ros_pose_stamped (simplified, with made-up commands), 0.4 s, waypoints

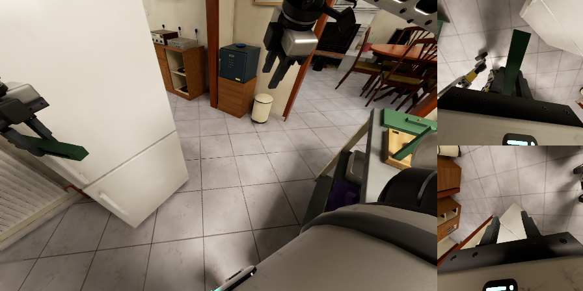R 407 -332 364, 36 -11 -93, -88 27 -38, 46. L 493 214 272, 0 1 -100, 77 -63 0, 23. Base. Head -26 45. Camera 112 -36 506, 63 -31 -71, -44 -90 0
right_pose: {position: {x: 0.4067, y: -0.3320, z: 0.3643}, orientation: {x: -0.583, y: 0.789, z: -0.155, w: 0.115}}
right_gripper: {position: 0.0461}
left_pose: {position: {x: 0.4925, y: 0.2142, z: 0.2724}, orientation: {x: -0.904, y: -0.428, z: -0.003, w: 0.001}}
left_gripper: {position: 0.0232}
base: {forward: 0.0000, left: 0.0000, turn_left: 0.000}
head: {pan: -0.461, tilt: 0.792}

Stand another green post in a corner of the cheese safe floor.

right_pose: {position: {x: 0.4061, y: -0.3329, z: 0.3644}, orientation: {x: -0.583, y: 0.789, z: -0.155, w: 0.115}}
left_pose: {position: {x: 0.4928, y: 0.2128, z: 0.2726}, orientation: {x: -0.904, y: -0.428, z: -0.003, w: 0.001}}
left_gripper: {position: 0.0000}
base: {forward: 0.0579, left: -0.0035, turn_left: -0.119}
